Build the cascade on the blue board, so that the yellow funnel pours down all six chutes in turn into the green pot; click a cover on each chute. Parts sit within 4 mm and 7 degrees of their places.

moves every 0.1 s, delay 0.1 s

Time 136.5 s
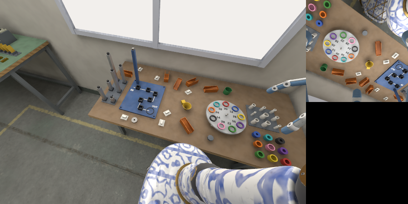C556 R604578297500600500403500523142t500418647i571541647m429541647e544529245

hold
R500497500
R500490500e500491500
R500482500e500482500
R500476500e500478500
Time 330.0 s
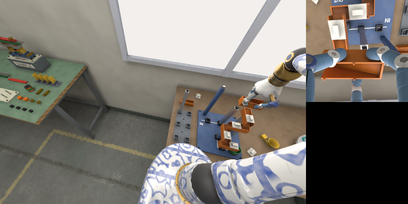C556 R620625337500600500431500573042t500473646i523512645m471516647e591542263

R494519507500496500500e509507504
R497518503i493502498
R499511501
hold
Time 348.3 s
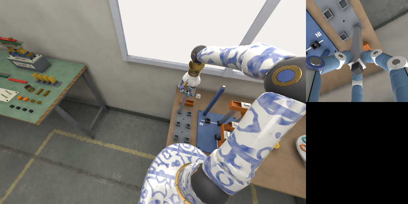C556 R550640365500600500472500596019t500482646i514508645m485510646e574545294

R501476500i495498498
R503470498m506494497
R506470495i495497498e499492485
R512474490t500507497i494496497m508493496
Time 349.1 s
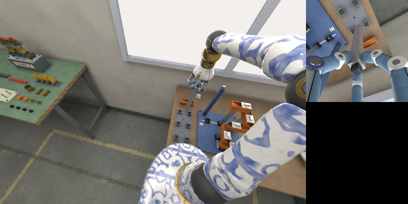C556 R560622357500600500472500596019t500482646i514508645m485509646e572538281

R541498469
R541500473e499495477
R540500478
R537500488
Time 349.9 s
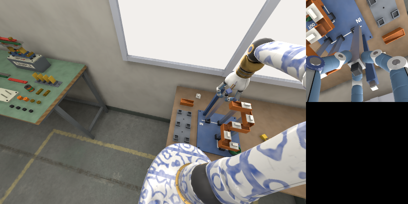C556 R591622345499600500472500596019t500482646i514508645m484509646e575535268

R513516508
R508518504
R503517501
R500511500
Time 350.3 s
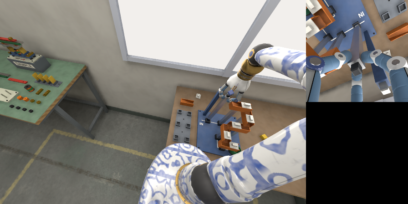C556 R596630347500600500472500596019t500482646i514508645m484509646e583540272

hold
hold
hold
R500499500
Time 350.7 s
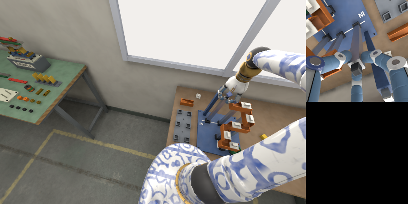C556 R596631347500600500472500596019t500482646i514508645m484509646e583540273

hold
R501500499
R501501498500499500500
R501501498t500509496i494496497
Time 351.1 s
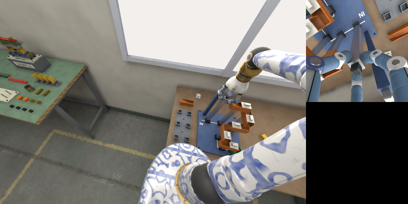C556 R597632347500600500471500596019t500482646i514508645m484509646e583540272

R501501498500499500500
R500502499
R500503500
R500504500
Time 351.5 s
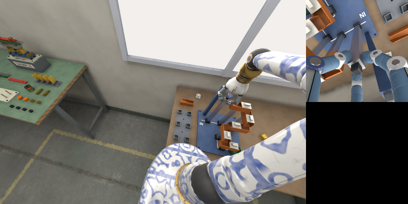C556 R597633347500600500470500595019t500482646i514508645m484509646e584540272

R500504500
hold
hold
hold
R500504500
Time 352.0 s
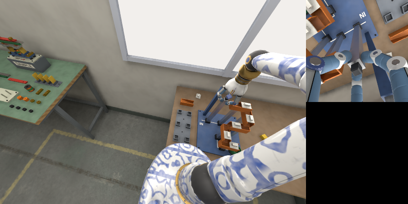C556 R597634347500600500470500595019t500482646i514508645m484509646e584540273

R499508501
R499509501499500499500
R499509500
R499506500
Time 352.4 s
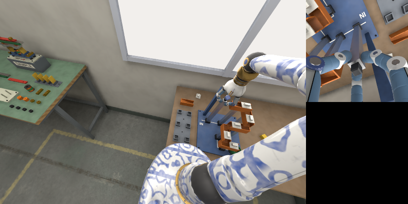C556 R597637347501600499470501595019t500482646i514508645m484509646e585541274

R500504500
Rt500510495i495496497m509491494
hold
Rt500509496
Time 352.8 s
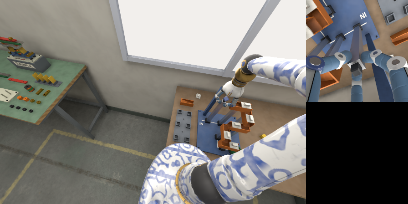C556 R597639347501600499470501595018t500482646i514508645m484509646e585542275

hold
R501501500t500507497i497497498m507493496
R501500500t500502499i499499499m502498499
Rt500499500i501500500m499500500
R500499500t500499500i501501500m499501500
R500497500t500498500i502501500m499501500
R500488500t500498500i502501500m498501500e500498496
R500476500t500495500i505503501m495502500
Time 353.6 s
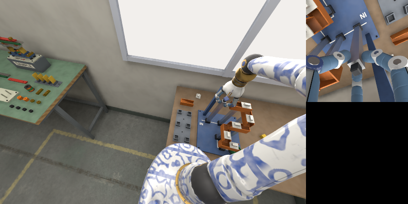C556 R597638347501600499470501595023t500479646i515508645m482510646e585541274

R499464500t500489500i511506501m491505500
R498457502t500485500i515509501m487508500
R496457504t500483500i517510501m485509500
R494463507
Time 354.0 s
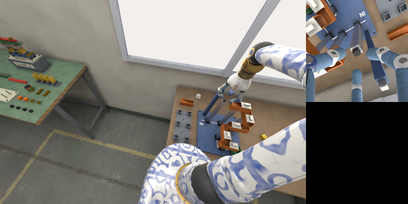C556 R596622348501600499470501595050t500466647i528516646m472516647e580538271

R491473511
R487484516
R484496520
R481505523
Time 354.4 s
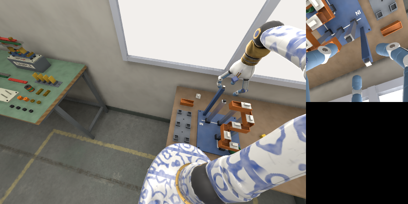C556 R592612353501600499470501595069t500457646i537521647m463521646e579538275

R480512524500503500500
R480518524501507500500
R482520522501512500500
R484521519501517500500e503510519
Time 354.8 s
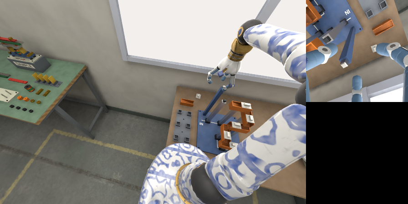C556 R584617362501600499475502597069t500457646i537521647m463521646e580542282

R486522517501518500500
R487522516501518500500
R487523515501519500500
R487524515501519500500
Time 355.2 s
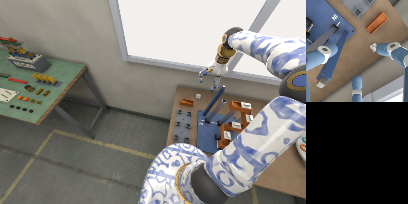C556 R576628371501600499505501600069t500457646i537521647m463521646e580547293

R488525514501518500500
R490526513501518500500
R491527511501518500500
R491528510501518500500
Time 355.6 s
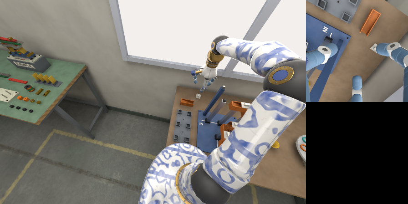C556 R572638376500600499529501596069t500457646i537521647m463521646e578550299

R492529509501518500500
R493529508501519500500
R495529506500519500500
R495530505500518500500
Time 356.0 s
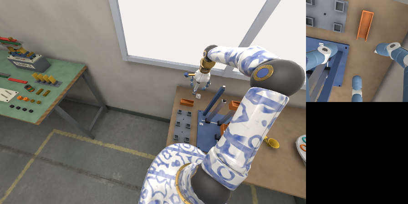C556 R568650380500600499555500584069t500457646i537521647m463521646e577555306

R496530505501518500500e499513513
R497530504501518500500e499513512
R498530503501518500500e497512512
R497531502501518500500e496512512
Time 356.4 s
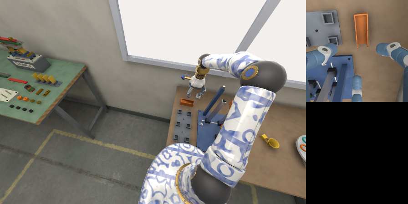C556 R566665382500600499578501562069t500457646i537521647m463521646e575562314

R498531501501519500500e496513512
R499530501501518500500e496513512
R499526501500516499500e497513511
R500521500500513499500e497510508
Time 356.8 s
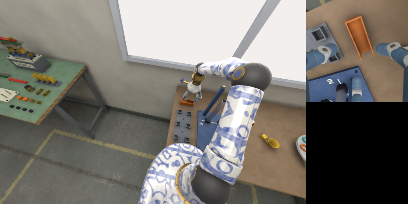C556 R566677383500600500591500541069t500457646i537521647m463521646e574567318

R500512500501507500500
hold
hold
hold
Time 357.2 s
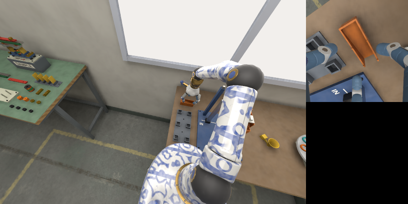C556 R566683383500600500595500530069t500457646i537521647m463521646e573570320

hold
hold
R499508501
R499517502
R499521502499501500500
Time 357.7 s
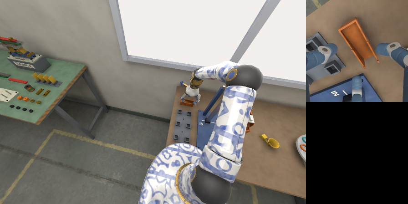C555 R565686383500600500595500530069t500457646i537521647m463521646e573570320

R500522501
R500518500
R500513500
R500507500
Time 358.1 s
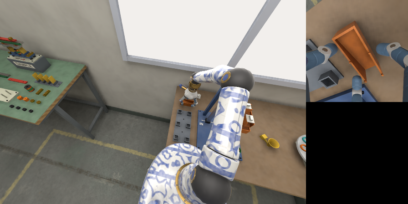C556 R565695384500600499596500529069t500457646i537521647m463521646e573577324

hold
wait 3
Rt500503500i497499500m502499500
Rt500508500i492496500m507496500
Rt500512500i489494500m510494500
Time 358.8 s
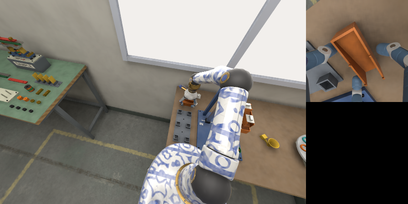C556 R565695384500600499596500529067t500459647i535520647m464521647e573578325

Rt500511500i490494500m510494500
Rt500503499i496497499m504498499
Rt500504498i492495497m507497498
R500498499t500506498i489494496m508497497
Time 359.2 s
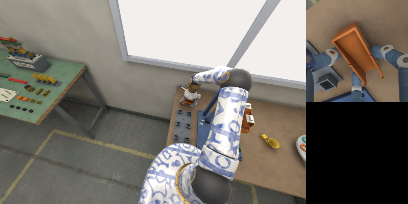C556 R565695384500600499596500529049t500468646i528516647m472515646e573578325

R500488499i490494496
R500476500t500507499i488493496m508498498
R500465498
R500457496i489493496
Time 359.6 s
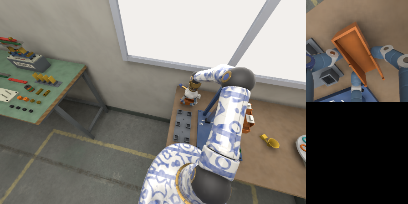C556 R565688384500600499596500529045t500470646i528516647m474513645e572571321

R499452493t500505498m507500498e501471480
R498451490
R498452485500500501500
R497453480
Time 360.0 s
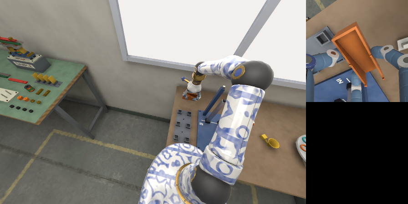C556 R565670381500600500596500529044t500471646i528516647m474513645e572561314

R497456474m508501498
R497459470
R496464466
R497467463
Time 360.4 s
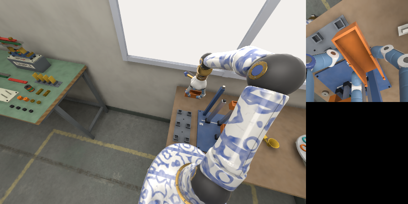C556 R564650368500600500596500529044t500471646i528516647m475514645e568544296

R501468463499501500500i489492496m507501499
R506469466
R512470470
R519469475
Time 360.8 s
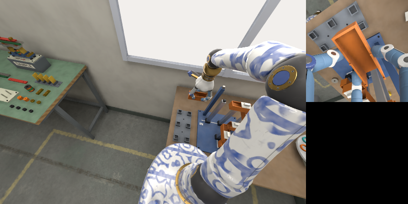C556 R565636353500600500596500529043t500472645i529516647m476513645e561534279

R525469480i487494496m506497498
R531469486
R536470491
R539472494
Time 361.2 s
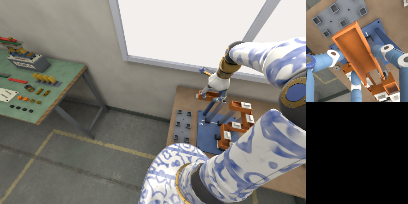C556 R575624346500600500596500529043t500472645i529516647m475512645e559532272

R538478496i489493496m507500498
R534486497e513503500
R528494498
R523502498
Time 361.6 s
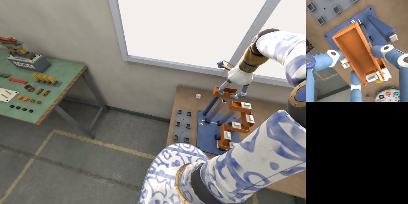C556 R592614344499600500596501529043t500472645i529516647m476511645e564532271

R516511499m507501498
R511517500
R506520500
R502518499
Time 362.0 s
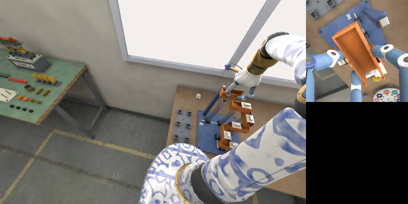C556 R599620344500600500596501529043t500472645i529516647m476512645e567534273

R500511500
hold
Ri489492496m507502498
hold
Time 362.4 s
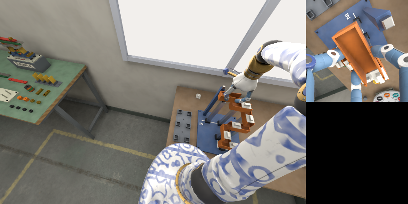C556 R599624344500600500596500529043t500472645i529516647m476512645e568534274

hold
Ri487495496m505498498
R500500499501500501500
R501501499502500502500
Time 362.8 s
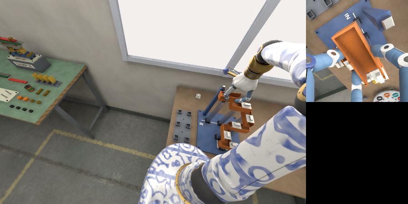C556 R599624344500600500596500529043t500472645i529516647m476512645e568534274

R501501499503500503500m506500499
R501501500503500504500i489493497
R501502500503500504500
R501504500m507501498
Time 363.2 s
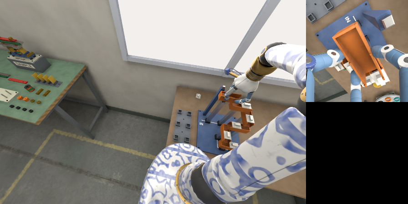C556 R599624344495600504596504529043t500472645i529516647m476511645e569534273

R500505499i489493496
R499505500
R500505500i489493496
R500506500
